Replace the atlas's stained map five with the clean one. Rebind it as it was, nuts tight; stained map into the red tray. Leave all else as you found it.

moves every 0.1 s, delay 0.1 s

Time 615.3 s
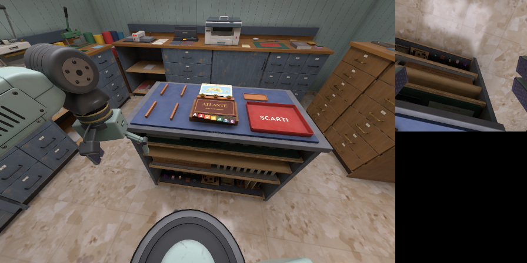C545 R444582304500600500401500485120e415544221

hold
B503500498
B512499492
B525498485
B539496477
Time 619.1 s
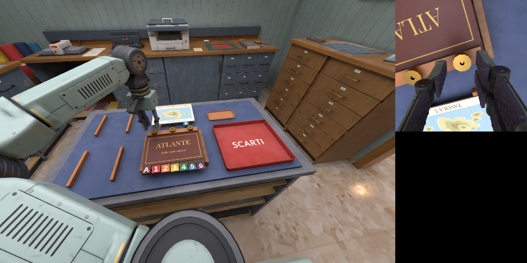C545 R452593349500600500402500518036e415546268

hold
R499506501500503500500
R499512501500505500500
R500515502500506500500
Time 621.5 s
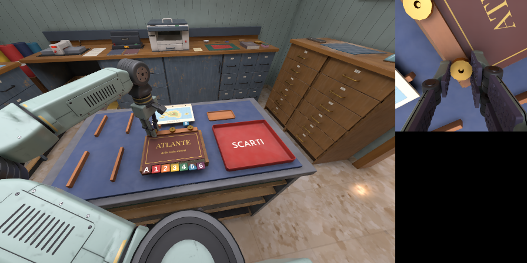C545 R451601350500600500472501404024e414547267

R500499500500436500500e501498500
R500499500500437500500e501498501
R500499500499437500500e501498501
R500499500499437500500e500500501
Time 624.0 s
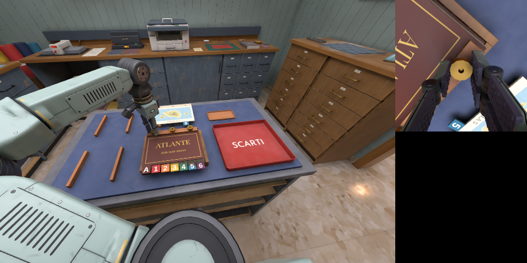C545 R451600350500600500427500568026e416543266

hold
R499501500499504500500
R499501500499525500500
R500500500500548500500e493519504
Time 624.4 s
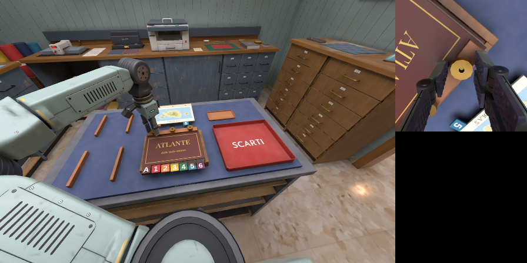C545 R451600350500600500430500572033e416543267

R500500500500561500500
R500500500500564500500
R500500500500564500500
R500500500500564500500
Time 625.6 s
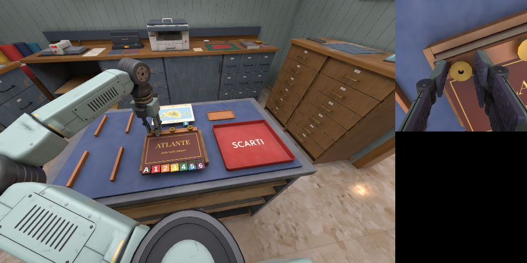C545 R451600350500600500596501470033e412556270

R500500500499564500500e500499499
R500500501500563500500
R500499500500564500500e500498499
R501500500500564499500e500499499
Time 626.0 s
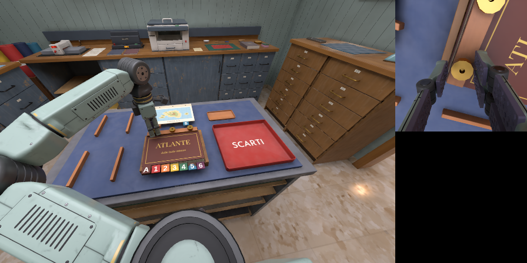C545 R451600350500600501537501407033e412556270

R500500500500564500500
R500500500500564500500e500499499
R500500500500565500500e500499500
R500500500500560500482
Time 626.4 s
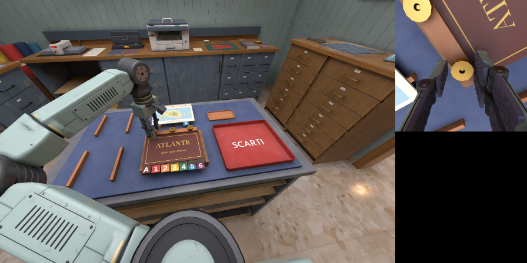C545 R451600350500600501450501413033e412556270

R500501500500539500500
R500501500500516500500
hold
hold
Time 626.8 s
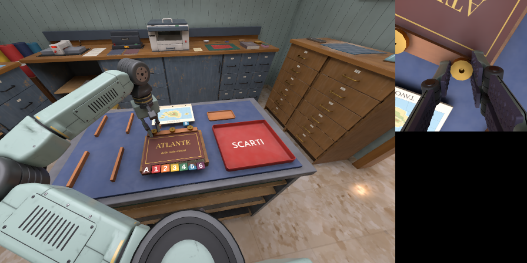C545 R451600350500600500416500445025e412558270

hold
R500499500500495500500
R500499500500475500500
R500499500500452500500
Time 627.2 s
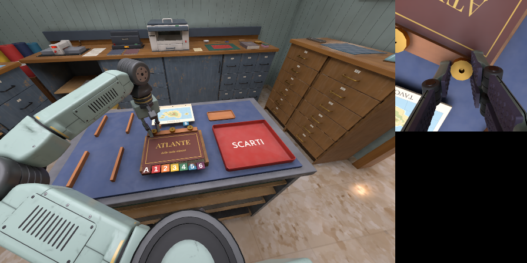C545 R451600350500600500419501441024e412558270

R500499500500439500500
R500499500499437500500
R500499500499436500500
R500499500500436500500
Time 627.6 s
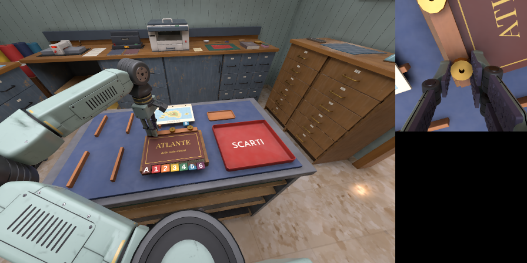C545 R451600350500600500490500400024e413552269

R501499500500436500500e504487497
R501499500500436500500e503492499
R501499500500436500500e501500501
R500499500500436500500e501499501
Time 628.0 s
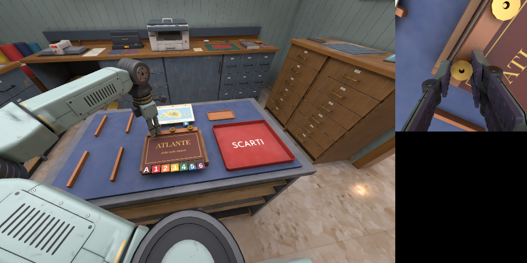C545 R451600350500600501572500431024e415547267

R500499500500437500500e500502502
R500499500500437500500e501498501
R500499500499435500500e501499501
R500499500499437500500e501498501
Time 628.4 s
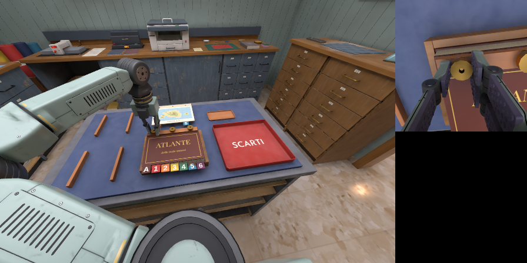C545 R451600350500600500599500514024e415547267

R500499500500437500500e500500501
R500499500500437501500e500500501
R500499500500436501500e500501501
R500499500500436501500e500501501
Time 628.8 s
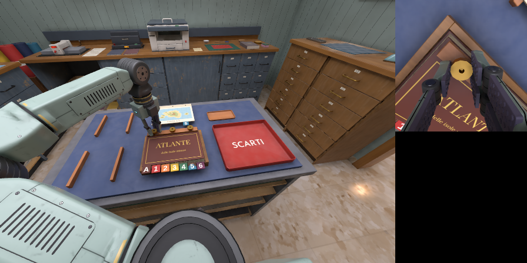C545 R451600349500600500552500585024e415547267

R500499500499435501500
R500499500499437500500e501498501
R500499500499435500500e502496500
R500499500499440500500
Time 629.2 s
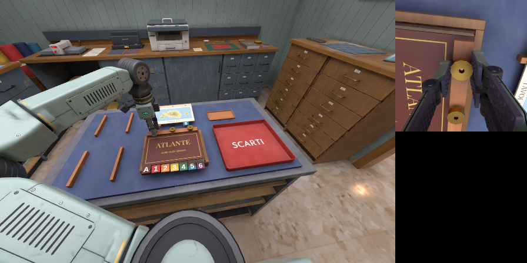C545 R451600350500600500466500594024e415546267

R500499500500460500500
hold
hold
hold
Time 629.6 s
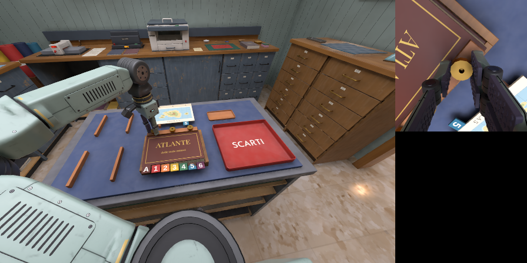C545 R452600350500600500427500569024e416542266

hold
R499499500499500500500
R499498499
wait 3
R500498500500500500510
R500498500500500500509
hold
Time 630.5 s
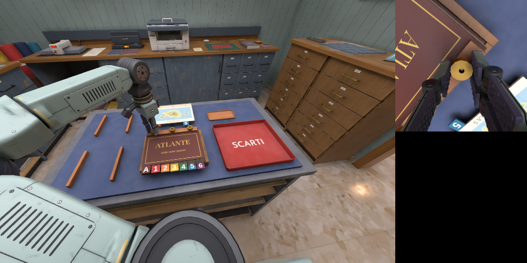C545 R451600349500600500427500569024e416542266

hold
hold
hold
R500501499500513500500
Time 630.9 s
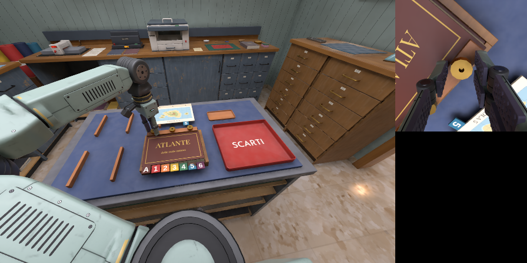C545 R451599349500600500427500569033e416542266

R500500499500537500500
R500500500500556500500
R500500500500562500500e493523507
R500501500500564500500
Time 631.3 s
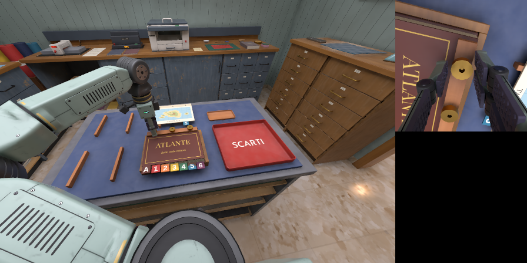C545 R451599349500600500474500597033e415546267

R500501500500563500500
R500500500500563500500
R500500500500563500500e499507504
R499500500500564500500e500502502
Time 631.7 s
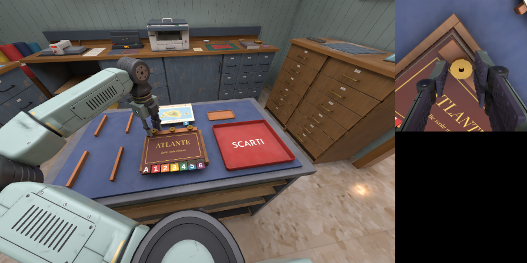C545 R451599349500600500559500581033e413555269

R500500501500565500500
R500500501500564500500e500499500
R500500501500563500500
R500499499500563500500e501494497
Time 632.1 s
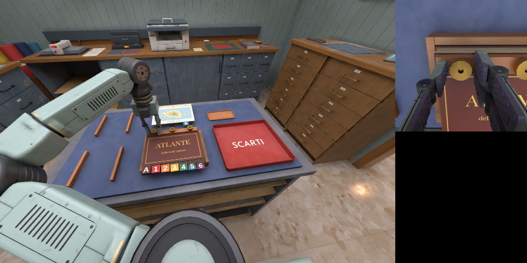C545 R451600350499600500600501503033e412556270

R501501500500563499500e500498498
R500500500500563500500
R500500500500565500500e500500500
R500500500500565500500
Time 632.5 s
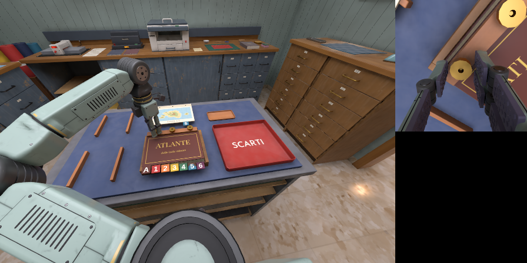C545 R451600350500600500565500424033e412556270

R500499500500563499500e501496499
R500500501500564499500e500499500
R500500500500565500500
R500501500500564500500e500500500
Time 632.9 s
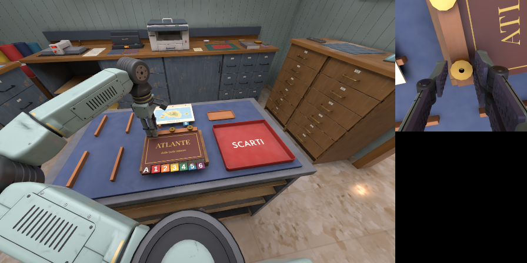C545 R451600350500600500480500402033e412555270

R500501500500563500500
R500499500500551500482
R501500500500527500500
R500500500
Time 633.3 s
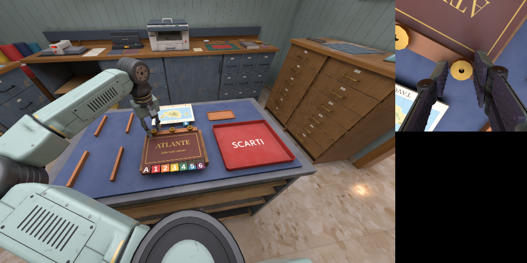C545 R451600350500600500418500443030e412558270

hold
hold
hold
hold
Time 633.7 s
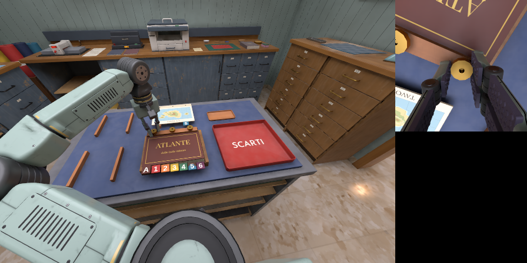C545 R451600350500600500416500445024e412558270

hold
R500500500500487500500
R500500500500463500500e502487495
R500500500500444500500
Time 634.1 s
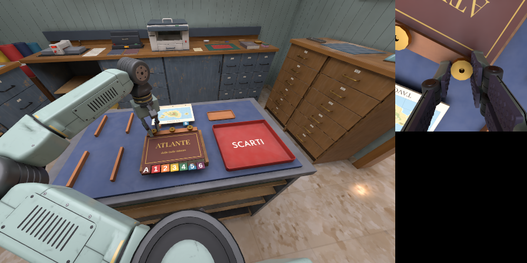C545 R451600350500600500424500435024e412558270

R500500500500438500500
R500500500500437500500
R500500500500437500500
R500500499500437500500e504486496
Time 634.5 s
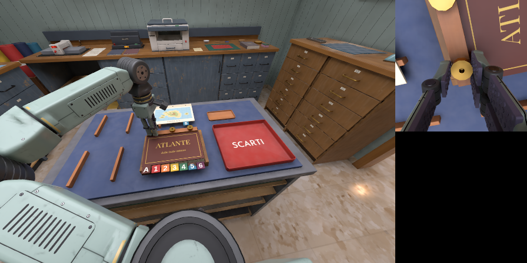C545 R451600350500600500501500400024e414550268

R500500499500435500500e502493498
R500500499500437500500e500500500
R500500499500436500500e501500502
R500500499500436500500e500501501
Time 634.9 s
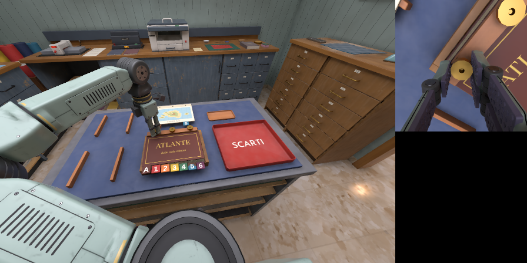C545 R451600350500600500579500439024e415546267

R501500499500436500500e500501501
R501500499500437500500e500502501
R501500500499436500500e500500501
R501500500499436500500e502496501
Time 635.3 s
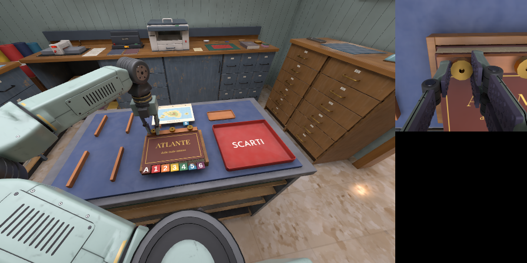C545 R451599349500600500597500523024e415546267

R501500500500435500500e501498501
R501500500500436501500e501498500
R501500500500437501500e499503502
R501500500500437500500e500500501
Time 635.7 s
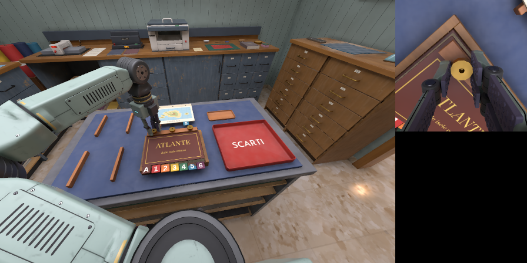C545 R451599349500600500541500591024e415546267

R501500500500437500500e500502502
R501500500500437500500
R501500500500436500500e505487498
R500500500500451500500
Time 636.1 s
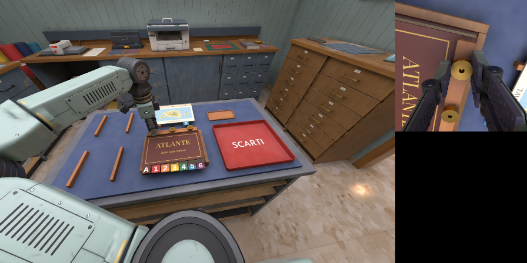C545 R451599349500600500455500589024e415545267

R500500500500473500500
hold
hold
hold
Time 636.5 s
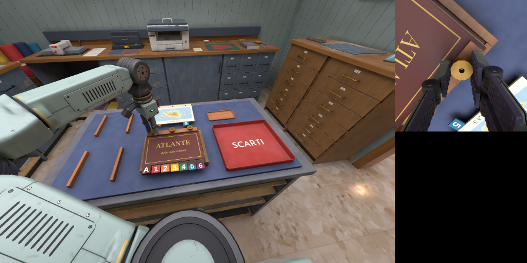C545 R451600349500600500427500569024e417542266

hold
hold
R500501500
hold
hold
R500501500500500500510
R500501500500500500509
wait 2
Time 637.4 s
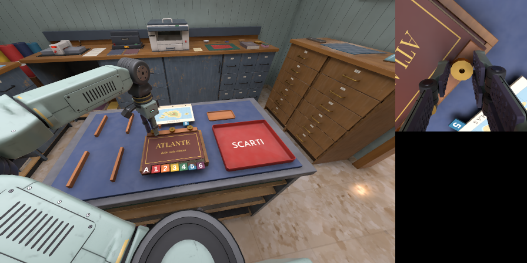C545 R451600349500600500427500569032e416542266

R500500500500513500500
R500500500500535500500
R500500500500553500500
R500500500500560500500
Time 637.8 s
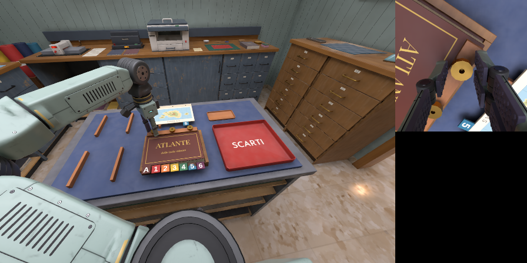C545 R451600349500600500443500582033e416544266

R500500500500560500500e494522507
R500500500500561500500
R500500501500560500500
R500500500500560500500
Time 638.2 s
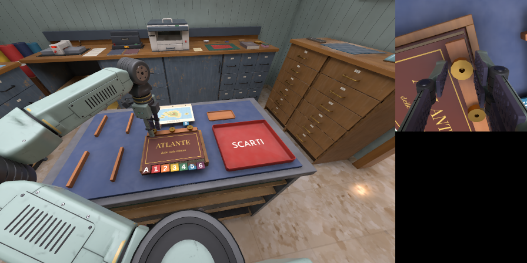C545 R451600349500600500524500597033e413552268

R500500500500561500500e499505502
R499501500500560500500e500501501
R500500500500560500500e500501501
R500500500500561500500e501498500
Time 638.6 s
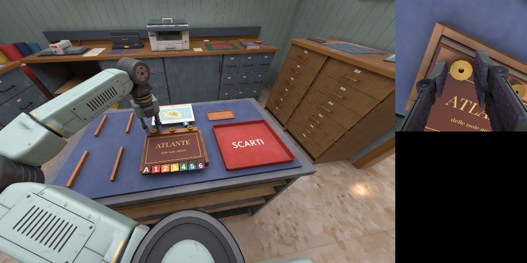C545 R451600349500600500589500546033e412555269

R500500501500559500500
R500500500500561500500e501497500
R500500500500560500500e500498499
R500500500500561500500
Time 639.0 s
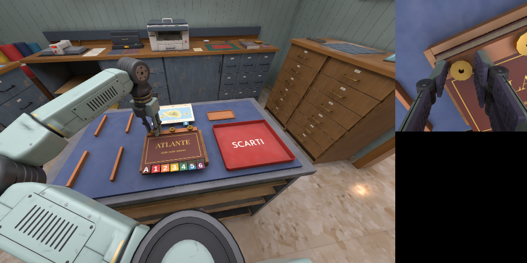C545 R451600350500600500593500464033e412556270

R500500500500560500500e500501500
R500500501500559499500e500499499
R500499500500560500500e500500500
R501500500500560500500e500498499
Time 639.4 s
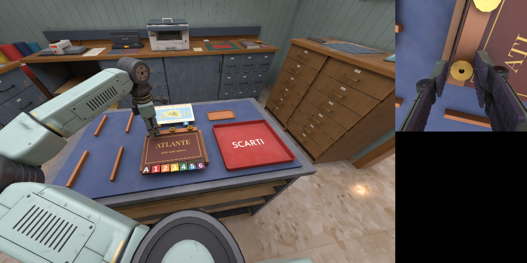C545 R451599350500600500533500406033e412555269

R501501500500561500500
R500500500500560500500e501498501
R500500500500547500482e501495498
R500500500500524500500
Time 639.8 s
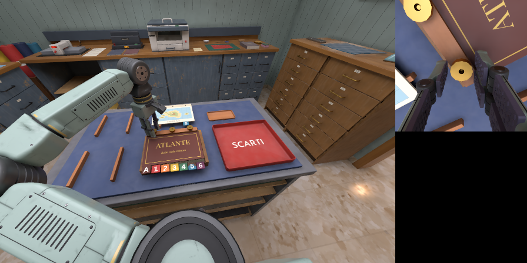C545 R451600350500600500451500413033e412556270

hold
hold
R500500500500500500500
hold
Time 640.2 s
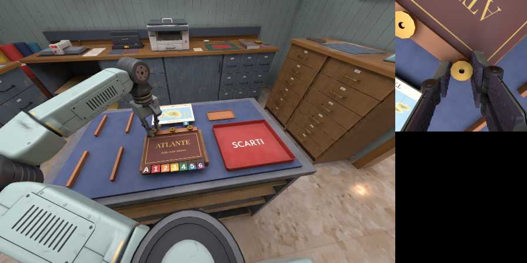C545 R451599350500600500434500425025e413555269

hold
hold
R499500500500487500500
R499500500500465500500
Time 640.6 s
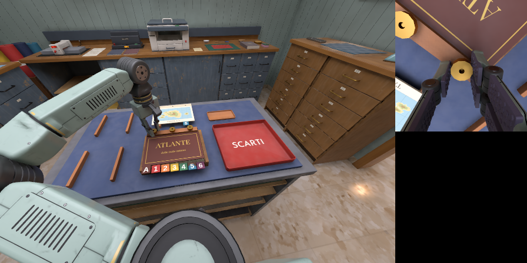C545 R451599350500600500434500425024e413555269

R499500500500447500500
R499500500500441500500
R499500500500440500500
R500500500500440500500e503490498
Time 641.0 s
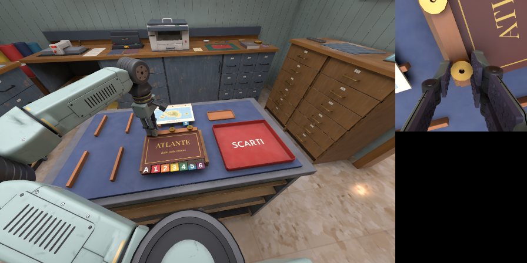C545 R451599350500600501490501400024e414549268

R500500499500438500500
R500500499500439500500e500500500
R500500499499440500500e500500501
R500500500499439500500e499504502
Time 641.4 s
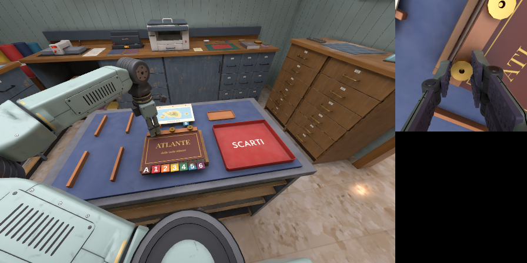C545 R451600350500600501568501427024e415546267

R500500500500438500500e500501501
R500500500500440500500e501499500
R501500500500440500500e500499500
R501500500500439500500e502496500
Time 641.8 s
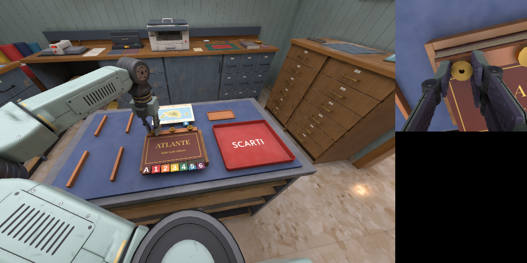C545 R451599350500600500600500503024e415546267

R501500500500439500500e500501501
R501500500500440500500e501499501
R501500500500439500500e499504502
R501500500500440500500
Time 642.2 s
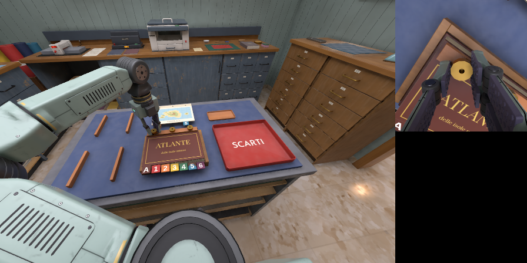C545 R451599349500600500563500578024e415546267

R501500500499440500500e500501502
R501499500499440500500e500499500
R500499501500440500500
R500498500500440500500e506483496
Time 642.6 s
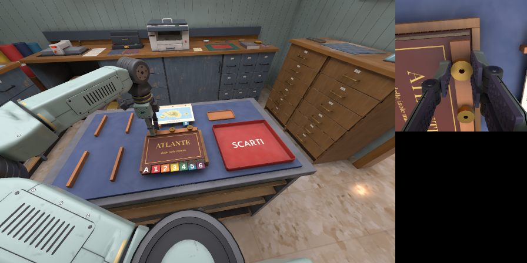C545 R451599349500600500483500598024e415546267

R500497500500453500500e503491498
R500499500500475500500
hold
hold
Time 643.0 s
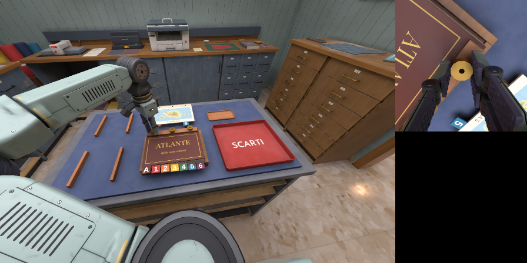C545 R451599349500600500427501569024e416542266

hold
R500494500
R501488501500501500500
R506484505500506500500
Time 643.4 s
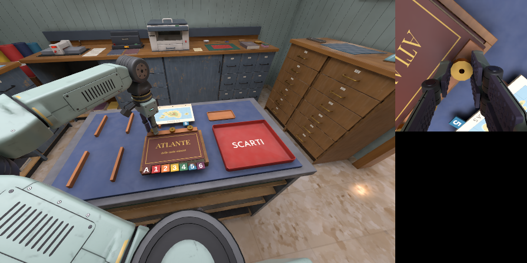C545 R451598349500600500427500569024e416542266

R513485510500514500500
R525490518500530500500
R534495525500544500500
R542499531500552500500e514516548
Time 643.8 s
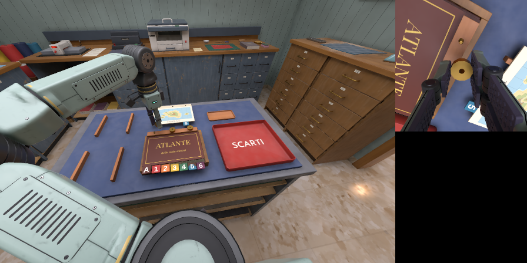C545 R458592355500600500451501587024e419541272

R544500533501552500500
R546500534501553500500
R545500534501553500500
R546501534500553500500
